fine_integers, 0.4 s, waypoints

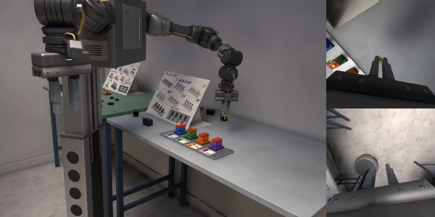R 201 -595 342, 0 1 -100, -44 -90 0, 28. L 521 289 115, 1 1 -100, 98 19 1, 11. Base. Camera 557 -1112 503, -24 93 -26, 97 26 2
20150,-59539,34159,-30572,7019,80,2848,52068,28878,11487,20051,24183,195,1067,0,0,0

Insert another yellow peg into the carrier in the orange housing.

20147,-59568,34165,-30568,7018,80,2848,43560,14444,11435,20069,24170,87,0,0,1,2
